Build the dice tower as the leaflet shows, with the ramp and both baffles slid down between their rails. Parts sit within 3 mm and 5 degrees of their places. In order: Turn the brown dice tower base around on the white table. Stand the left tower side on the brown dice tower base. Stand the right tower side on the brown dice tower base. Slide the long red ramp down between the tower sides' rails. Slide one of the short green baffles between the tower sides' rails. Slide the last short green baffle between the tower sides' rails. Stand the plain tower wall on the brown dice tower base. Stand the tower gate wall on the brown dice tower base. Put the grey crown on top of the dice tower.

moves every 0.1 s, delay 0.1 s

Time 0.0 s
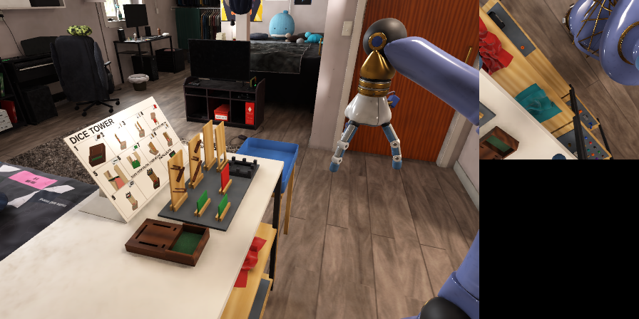C530 R573583395500600500507500400142t500418647i571541647m429541647e621562345

hold
R500499500
R500496500e500496500
R500491500e500491500
R500487500e500486500
R500484500e501483500
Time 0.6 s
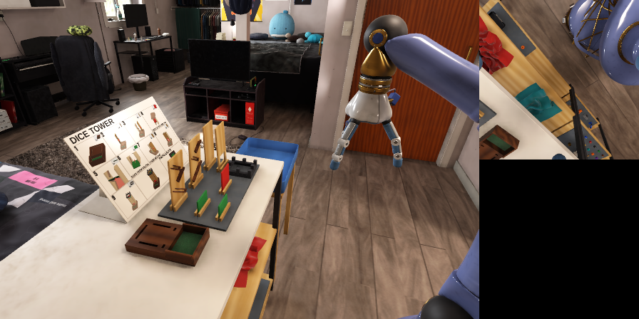C530 R573581395500600500507500400142t500418647i571541647m429541647e621558345

R500480500e500480500
R500477500e498479500
R499473500e495478500
R500474500e496478500
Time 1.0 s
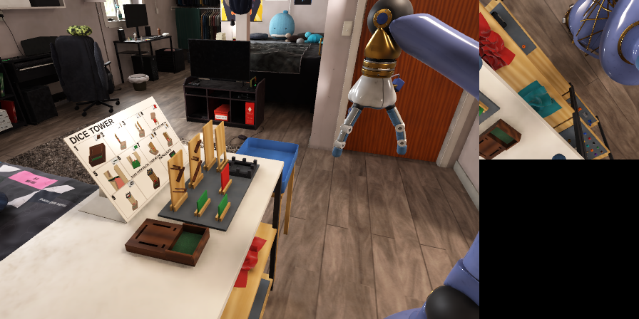C530 R573571395500600500507500400142t500418647i571541647m429541647e620549345

R500478500e499479500
R500481500e500480500
R500480500e500480500
R500481500e500480500
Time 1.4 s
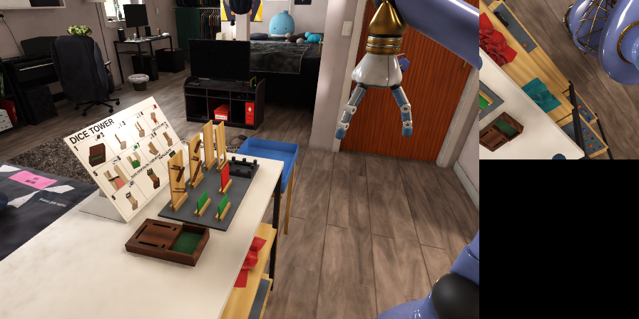C530 R573561395500600500507500400142t500418647i571541647m429541647e619540345

R500481500e501480500
R500480500e500480500
R500480500e500480500
R500481500e500480500
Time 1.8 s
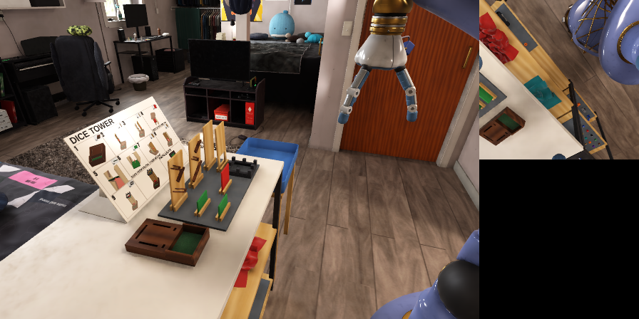C530 R573553395500600500507500400142t500418647i571541647m429541647e619532344

R500481500e501480500
R500479500e500480501
R500479500e499480501
R500480500e500480500
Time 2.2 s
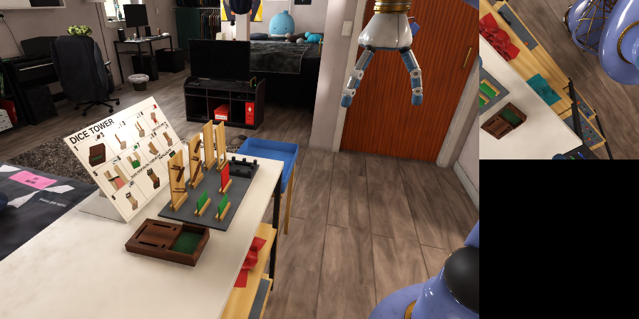C530 R573544395500600500506500400142t500418647i571541647m429541647e619523345

R500479500e499480500
R500480500e500480500
R499481500e501480500
R500481500e501480500
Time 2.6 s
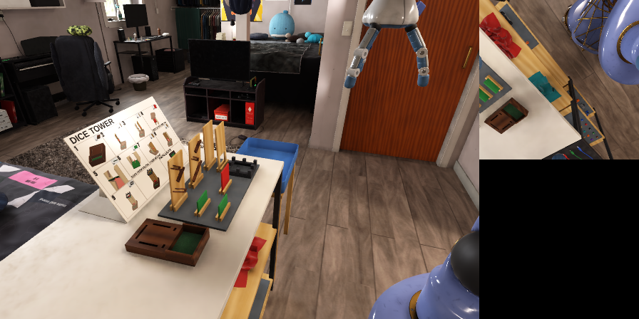C530 R573535395500600500507500400142t500418647i571541647m429541647e619514345

R500480500e500480500
R500480500e500480500
R500480500e500480500
R500480500e500480500
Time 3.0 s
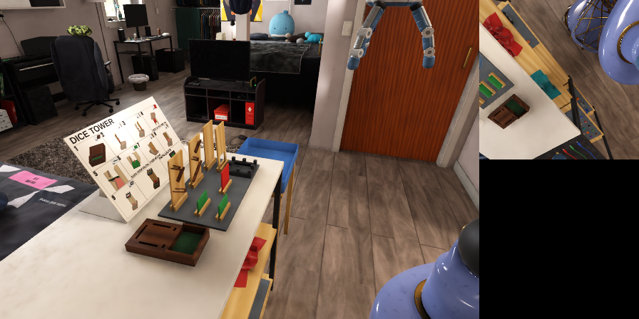C530 R573527395500600500507500400142t500418647i571541647m429541647e620505344

R500479500e500480500
R500479500e500480500
R500481500e500480500
R500481500e500480500
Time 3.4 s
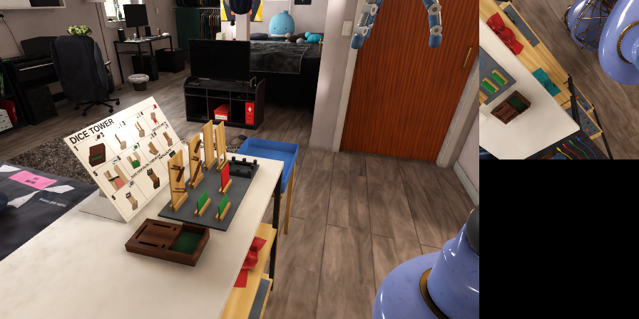C530 R573518395500600500507500400142t500418647i571541647m429541647e620497344

R500482500e502480500
R500485500e505480501
R500489500e504485501
R500494500e502492501
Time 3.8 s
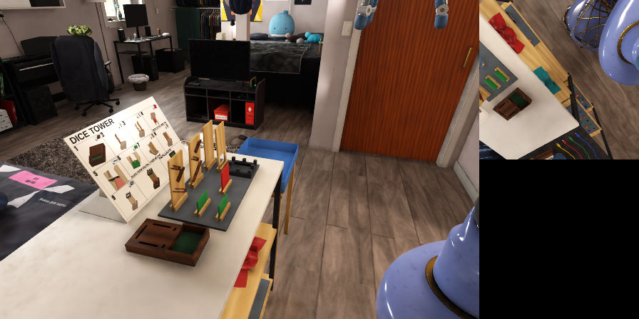C530 R573511395500600500507500400142t500418647i571541647m429541647e621489345

hold
hold
hold
hold
R500499500 B501499498
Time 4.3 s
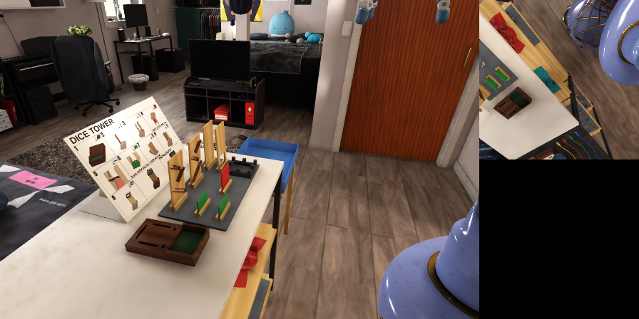C530 R573510395500600500507500400142t500418647i571541647m429541647e621488345

B506493491
B515484478
B524475465
B530467454
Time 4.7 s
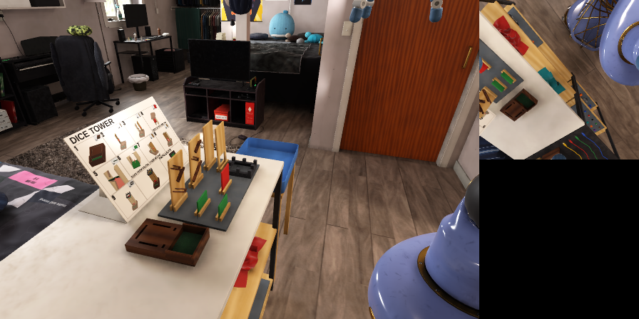C530 R570510404499600500500500400142t500418647i571541647m429541647e616488351

B535460445
B539455439
B541454438
B541454438
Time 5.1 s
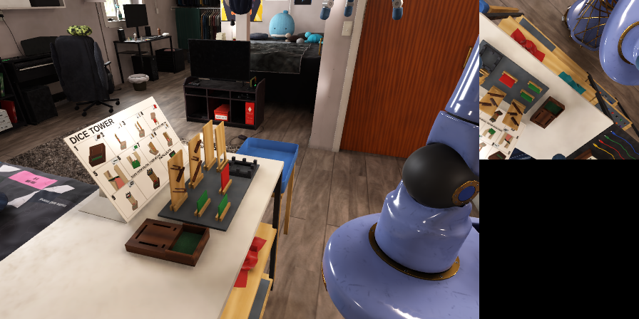C530 R567510430500600500483500402142t500418647i571541647m429541647e602488370

B537459443
B532464451
R501499499 B526472461
B518481474
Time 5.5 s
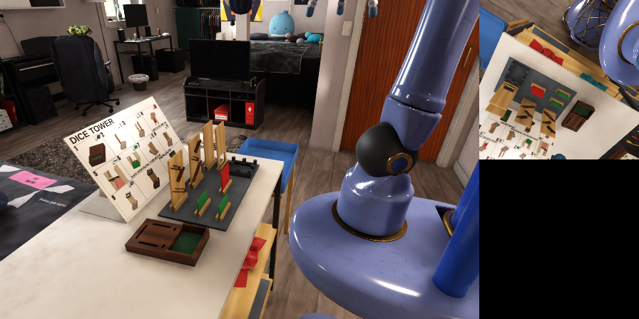C530 R567510453500600500468500405142t500418647i571541647m429541647e593488387

B509491487
hold
hold
hold
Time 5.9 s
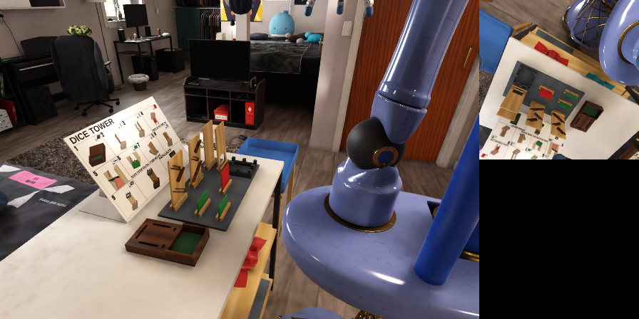C530 R568510456500600500466500406142t500418647i571541647m429541647e592488390

hold
hold
hold
hold
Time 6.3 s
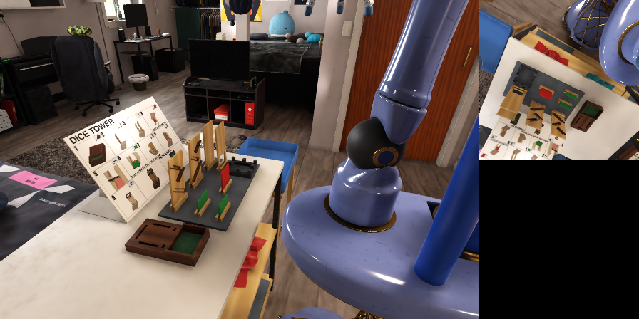C530 R568510456500600500466500406142t500418647i571541647m429541647e592488390

R496502498500501500500
R491506496500503500500
R484513493500506500500
R477520489500509500500
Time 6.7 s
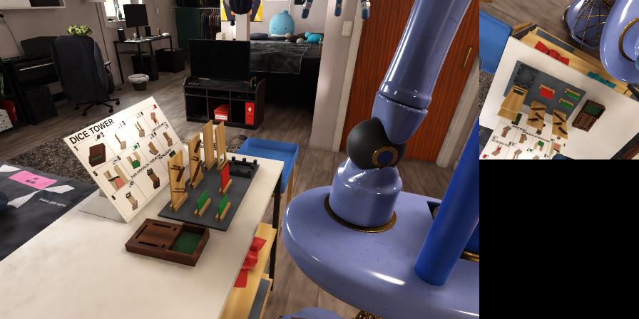C530 R564513454500600500461500408142t500418647i571541647m429541647e593488389

R470527485500513500500
R465533483500516501500
R462536482500519501500
R461537482500521501500
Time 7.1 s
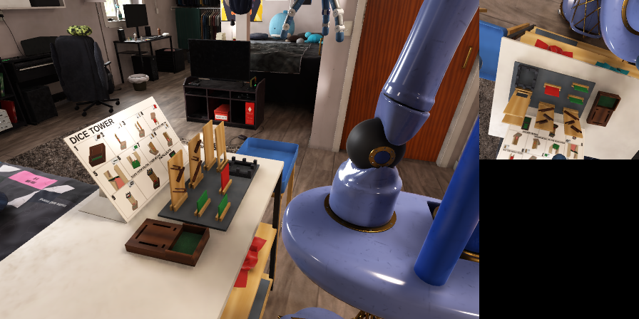C530 R549526447500600500441501419142t500418647i571541647m429541647e595488385

R460538482499522501500
R461537482499522501500
R461537482500524501500
R461538482500525501500
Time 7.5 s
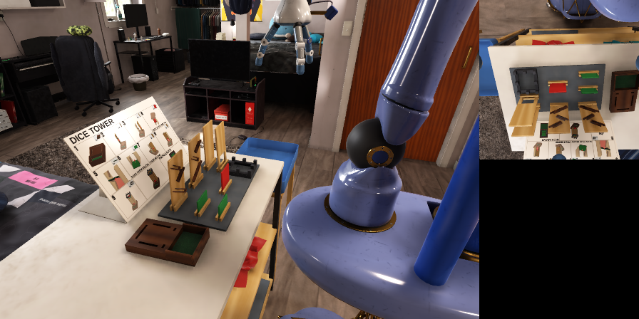C530 R532543439500600500417500444142t500418647i571541647m429541647e590487384

R461538482500525501500
R461538483500526501500
R461538483500527501500
R461538483500527501500
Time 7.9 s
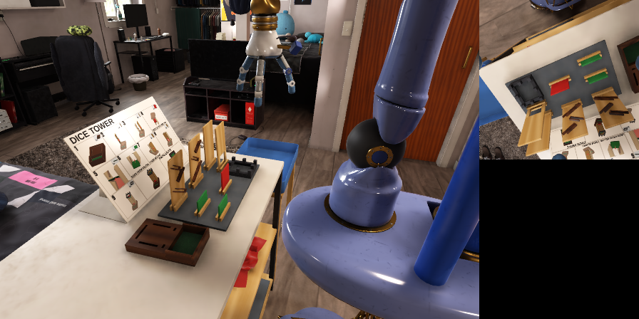C530 R515560432501600500402501480142t500418647i571541647m429541647e579486385

R460538483500528501500
R460538483500528501500
R460539483500527501500
R461538483501527501500
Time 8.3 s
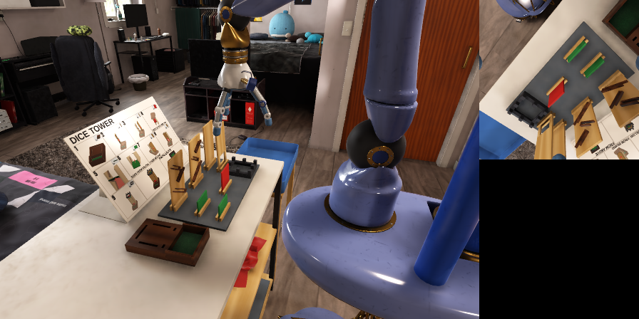C530 R498577424501600500402501522142t500418647i571541647m429541647e563487387

R460538483501527502500
R460538483500526502500
R461539482500526501500
R462539482501525501500
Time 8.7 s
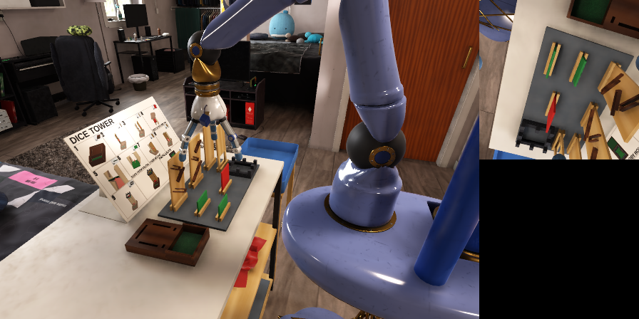C530 R481594416501600500419501558142t500418647i571541647m429541647e544491388

R462539481501524502500
R462539481500524502500
R462539481500523501500
R462540480500521501500
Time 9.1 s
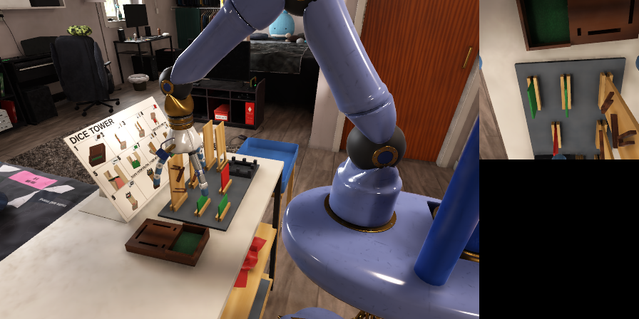C530 R464611408501600500445501583142t500418647i571541647m429541647e525501385

R463539480501519502500
R465538481501517502500
R469534484500514501500
R476527488500510501500
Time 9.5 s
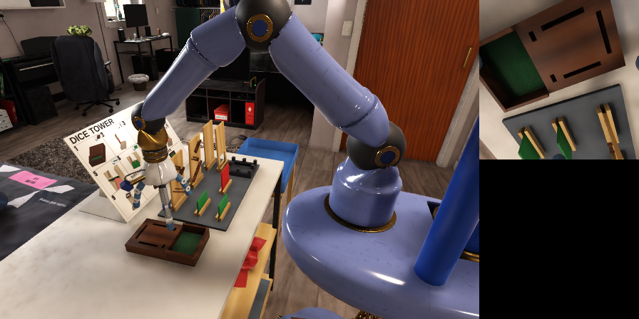C530 R450627400502600500468501595142t500418647i571541647m429541647e510515381

R484519492500507502500
R491512496500504502500
R496505499
R498501500
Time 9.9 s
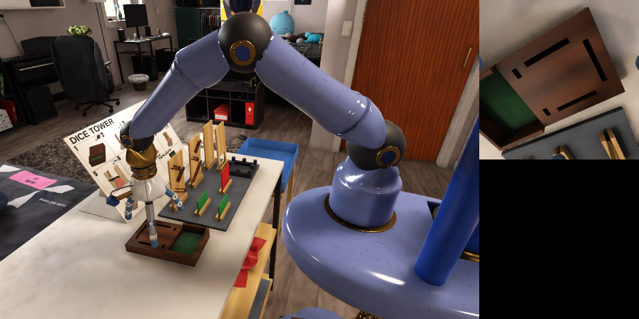C530 R445633398500600500475500597142t500418647i571541647m429541647e506520379

hold
R500500500
hold
R500503500
R500508500
R499516500
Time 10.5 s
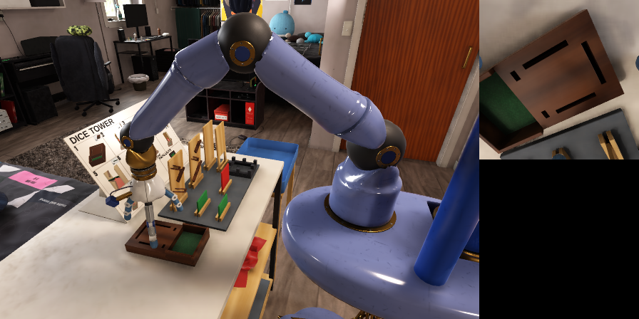C530 R445634397500600500475500597142t500418647i571541647m429541647e505521379

R498521500
R499523500
R500522500t500503500i498499500m502499500
R500517500t500504501i495497502m505497502
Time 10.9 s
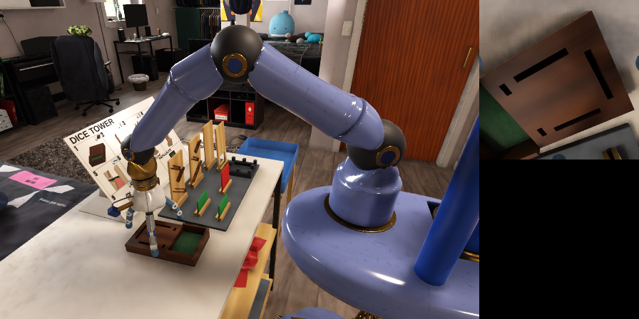C530 R444644397500600500475500597142t500418647i571541647m429541647e501527380

R500510500t500511504i485492505m515492505
R500504500t500501501i498499501m502499501
Rt500507501i491495502m509495502
Rt500512501i485491502m515491502
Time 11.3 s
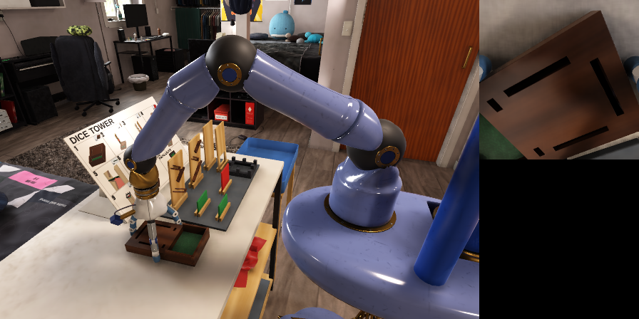C530 R444648397500600500475500597130t500425649i562536650m437536650e500529380

Rt500516502i480488503m520488503
Rt500525502i468481500m533480500
Rt500529502i463478499m538476499
R501500500i464479498m536475498
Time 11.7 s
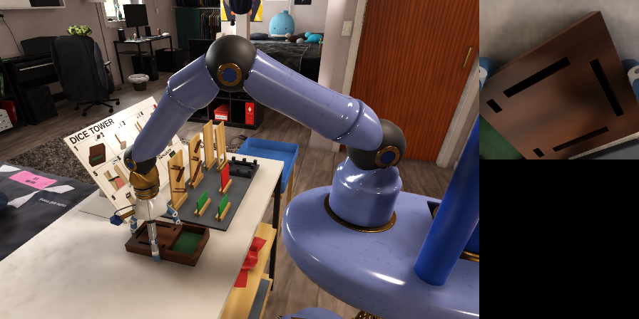C530 R444647397500600500475500597119t500430649i556533651m444537650e500529380

Rm534472498
Rm534471498
Rt500528501
Ri467481498m533470498
R502500500500501499500
R503500499500503499500
R503500498500506500500t500528502m532468498
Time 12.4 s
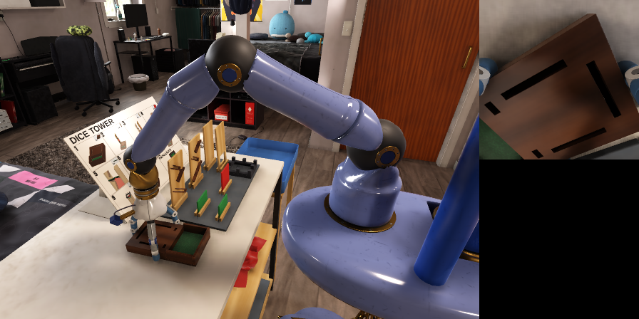C530 R444648397500600500476500597117t500431649i555532651m444537650e500529379

R503500498500509500500
R504500498499513499500i467484498m532466498
R504499498499517499500
R505499498500520500500i467487499m532466498
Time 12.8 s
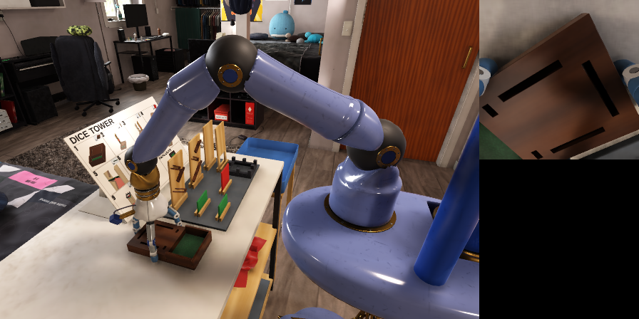C530 R445648397500600500491500600116t500431649i554529651m443536650e500528377

R505499498500522500500
R505499497499524499500i468488499m533465498
R504499497499525500500
R505499498499525500500i470489498m534465497
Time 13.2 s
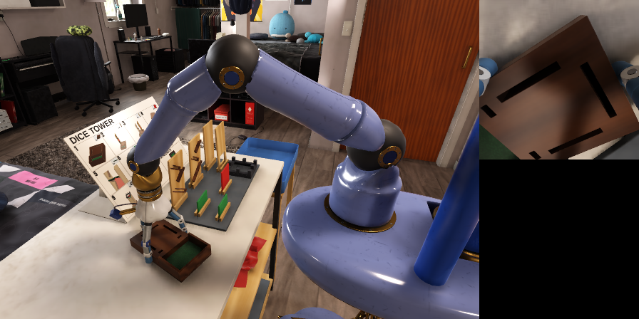C530 R447648396500600500525500597116t500430649i552529651m441535650e501528373

R505499498499525499500
R504499497500525499500t500529502i472489499m533465498
R504499497500524500500
R505499498499524500500
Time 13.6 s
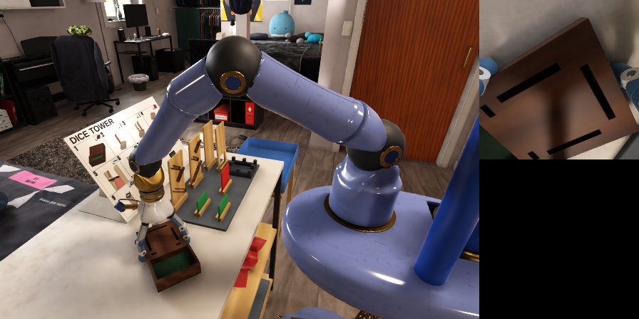C530 R448648394500600501558499582116t500430649i550530652m439534650e502528369

R504499499499525500500t499530502i474489499m535466498
R503499497499524500500
R504499497499523500500t499530502i475489499e501502489
R504499498500520500500t499529502i476490499
